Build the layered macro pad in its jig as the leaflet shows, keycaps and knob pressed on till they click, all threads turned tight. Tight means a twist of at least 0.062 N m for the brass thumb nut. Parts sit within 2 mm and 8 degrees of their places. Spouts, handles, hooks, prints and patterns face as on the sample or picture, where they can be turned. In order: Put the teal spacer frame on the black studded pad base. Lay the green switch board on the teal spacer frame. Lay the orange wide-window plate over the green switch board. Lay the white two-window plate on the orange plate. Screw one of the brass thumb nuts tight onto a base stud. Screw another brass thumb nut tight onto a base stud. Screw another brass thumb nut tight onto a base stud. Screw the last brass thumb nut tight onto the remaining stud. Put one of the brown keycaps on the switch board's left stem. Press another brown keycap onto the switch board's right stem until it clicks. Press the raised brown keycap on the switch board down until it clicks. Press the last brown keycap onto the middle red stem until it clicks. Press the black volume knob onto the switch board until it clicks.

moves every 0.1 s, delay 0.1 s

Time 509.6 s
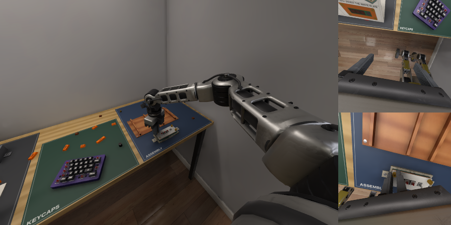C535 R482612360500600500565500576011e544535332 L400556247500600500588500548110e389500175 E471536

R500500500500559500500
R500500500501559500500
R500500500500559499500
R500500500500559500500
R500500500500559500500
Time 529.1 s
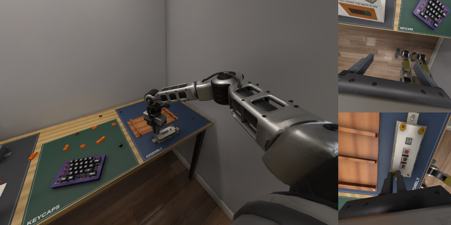C535 R482612360500600500570500429011e544533332 L400557247500600500588500548110e389500175 E471536

R500500500500547500500e498495500 Le500500499
R500500500500534500500
R500500500500518500500
R500500500500506500500
hold
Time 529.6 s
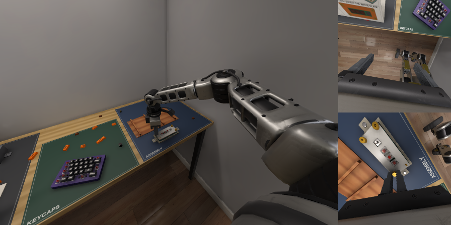C535 R482612360500600500514500401011e543532332 L400557247500600500588500548110e389500175 E471536

hold
R500500500500500500510
R500500500500500500508
hold
hold
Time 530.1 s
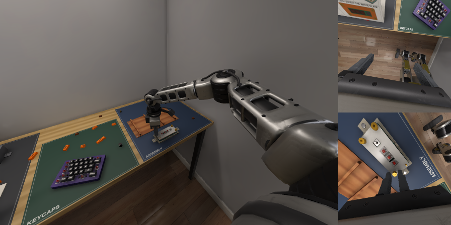C535 R482612360500600500513500401019e543532332 L400557247500600500588500548110e389500175 E471536

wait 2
R501500500500488500500
R501500499500473500500
R501500499500458500500
R500500500500448500500
R500500501500443500500
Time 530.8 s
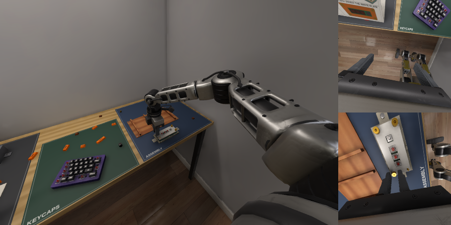C535 R482612359500600500565500424019e544533332 L400557247500600500588500548110e389500175 E471536

R500500501500441500500
R500500500500441500500
R500500500500441500500
R500500500500441500500
R500500500500441500500e500500500
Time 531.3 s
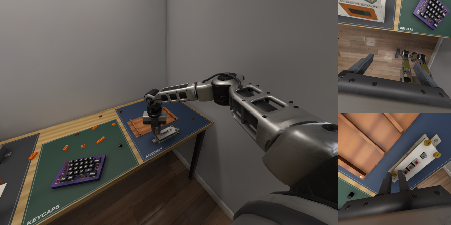C535 R482612360500600500597500524019e545535332 L400557247500600500588500548110e389500175 E471536

R500500500500441500500
R499500500500441500500
R500500500500441500500
R500500500500441500500
R500500500500441500500
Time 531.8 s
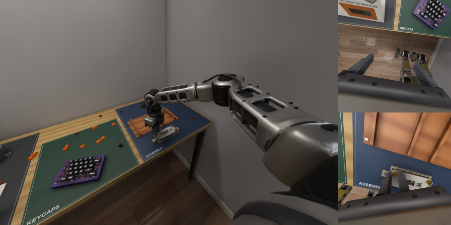C535 R482612360500600500523500597019e545535332 L400556247500600500588500548110e389500175 E471536

R500500500500441500500e500499500
R500500499500441500500
R500500499500441500500
R500501500499441500500
R500500501499441500500
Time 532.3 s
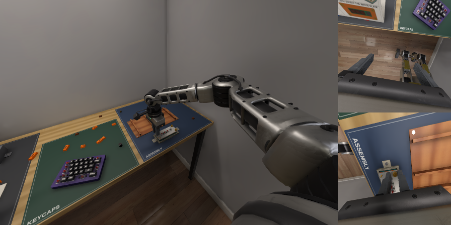C535 R482612360500600500423500564019e545536332 L400557247500600500588500548110e389500175 E471536

R500500500500441500500
R500500500500441500500
R500500500500441500500e500498500
R500500500500443500500
R500499500500453500500
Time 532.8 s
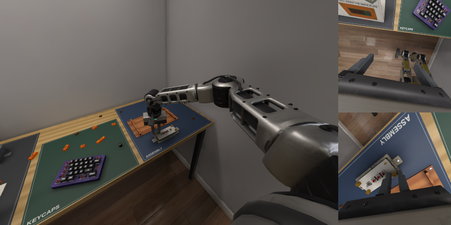C535 R482612360500600500408500461019e545536331 L400556247500600500588500548110e389500175 E471536

R500500500500466500487
R500500500500481500500
hold
hold
R500500500500503500500
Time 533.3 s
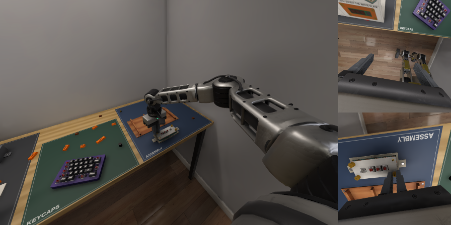C535 R482611360500600500425500434011e545537332 L400556247500600500588500548110e389500175 E471536

R500501500500513500500
R500501500500525500500
R500501500500540500500
R500501500500553500500
R500501500500558500500
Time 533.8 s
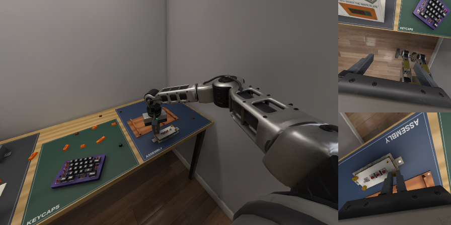C535 R482612360500600500401500485011e545537332 L400556247500600500588500548110e389500175 E471536

R500501500500559500500e499496500
R500501500500559500500
R501501500500559500500
R501501500500559500500
R500501500500559500500
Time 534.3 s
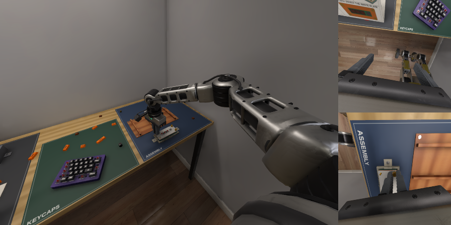C535 R482612360500600500442500582011e545536332 L400557247500600500588500548110e389500175 E471536

R500501500500559500500
R500501500500559500500
R500501500500559500500e499496500
R500501500500559500500
R500501500500559500500
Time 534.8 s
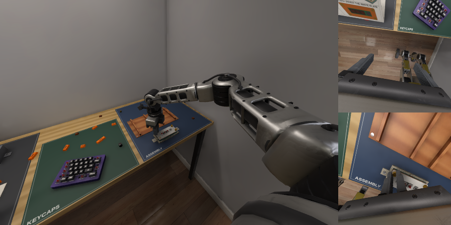C535 R482612360500600500547500588011e545535332 L400557247500600500588500548110e389500175 E471536

R500501500500559500500
R500501500500559500500
R500501500500559500500
R500500500500559500500
R500500500500560500500e497495501
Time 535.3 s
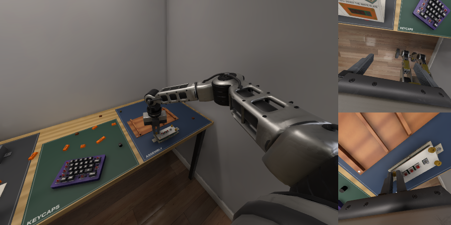C535 R482612360500600500600500499011e545534332 L400556247500600500588500548110e389500175 E471536

R500500500499560500500
R500500500500560500500
R501500500500560500500
R501500500500558500500
R501500500500547500500
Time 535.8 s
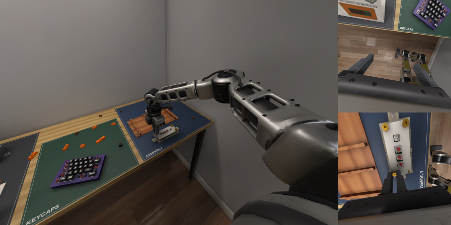C535 R482611360500600500544500410011e544532332 L400556247500600500588500548110e389500175 E471536

R500500500500534499500
R500500500499519500500
R500500500500507500500
hold
hold
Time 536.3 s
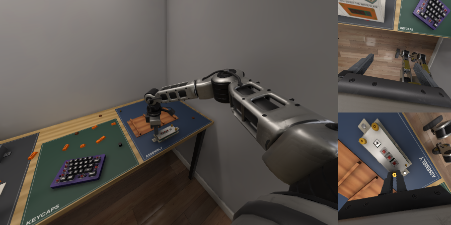C535 R482611360500600500513500401011e544532332 L400556247500600500588500548110e389500175 E471536

R500500500500500500510
R500500500500500500508
hold
hold
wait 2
R500500500500488500500
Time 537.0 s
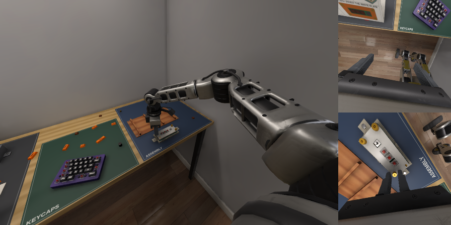C535 R482611360500600500513500401019e544532332 L400556247500600500588500548110e389500175 E471536

R499500499500474500500
R500500499499459500500
R500500500499448500500
R500500501500443500500e499499500
R500500500500441501500
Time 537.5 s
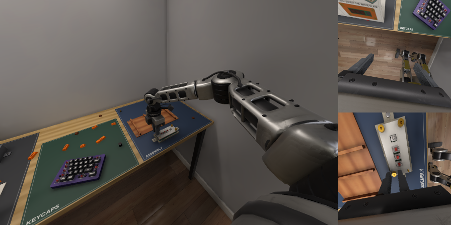C535 R482611359500600499572499431019e544533332 L400556247500600500588500548110e389500175 E471536

R500500500500441501500
R500501500500444500500
R499500500500454500500
R500500500500466500488
R501500500500482500500
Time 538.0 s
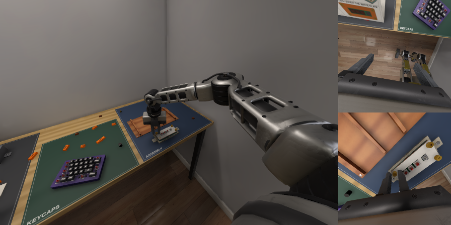C535 R482612359500600499598500521019e544535332 L400557247500600500588500548110e389500175 E471536

R500500500500494500500
hold
R500500500500502500500
R500500500500512500500
R500500500500525500500
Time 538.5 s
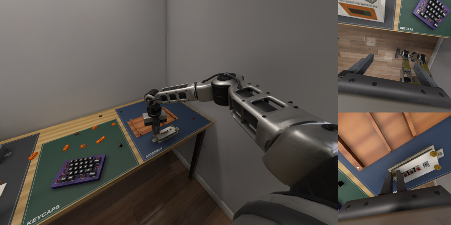C535 R482612359500600499596500528011e544535332 L400557247500600500588500548110e389500175 E471536

R500500500500541500500
R500500500500553500500
R500500500500558500500e499494500
R500500500500559499500
R500500500500559499500
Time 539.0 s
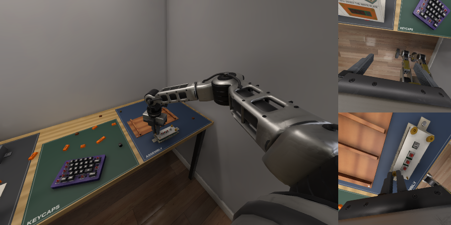C535 R482612360500600500584500445011e544534332 L400557247500600500588500548110e389500175 E471536

R500500500500557500500
R501500500500547500500
R501500500500534500500
R501500500500519500500
hold
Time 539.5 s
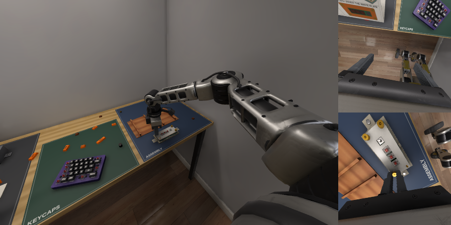C535 R482612360500600500516500401011e544533332 L400557247500600500588500548110e389500175 E471536

R500500500
hold
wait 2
R500500500500500499510
R500500500500500499508
R500500500500500500500
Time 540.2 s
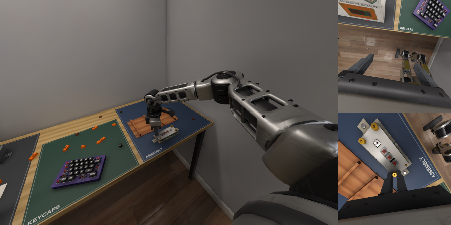C535 R482613360500600500513500401021e543533332 L400557247500600500588500548110e389500175 E471536

hold
hold
hold
R500500500500488500500
R500499500500474500500
R500499500500459500500
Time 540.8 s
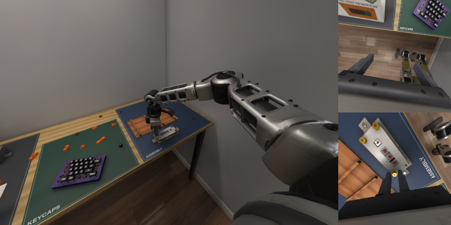C535 R482612360500600500526500403019e544533332 L400557247500600500588500548110e389500175 E471536

R500500500500448500500
R500501500500444500500
R500500500500443500500
R500500500500442500500
R500500500500442500500
